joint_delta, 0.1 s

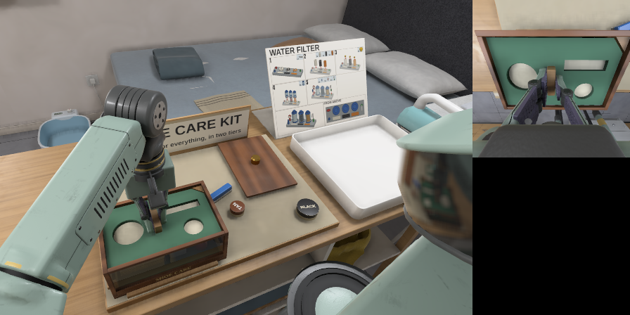R joints -79 107 65 121 62 102 144, 576 87 972, 0 1 -100, -22 -98 -1, 13. Torso joints 590. Base. Camera 201 199 1458, 59 -48 -65, -59 -81 6

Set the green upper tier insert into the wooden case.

R495503510507503487503494 B500500500
